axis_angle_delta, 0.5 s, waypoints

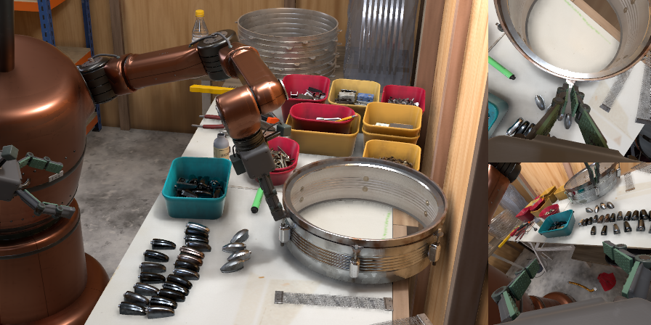R 534 -6 148, 8 87 -48, 95 -22 -23, 138. L 823 360 119, 13 31 -94, 93 -37 0, 8. Camera 1869 -443 941, -73 50 -47, 56 83 0

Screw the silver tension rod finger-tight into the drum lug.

right position: 0.0 0.1 0.0; rotation: -0.91 -0.03 -0.41 0.1
left position: -0.7 0.7 -0.1; rotation: 0.01 0.00 -1.00 33.9; gripper: 1.0
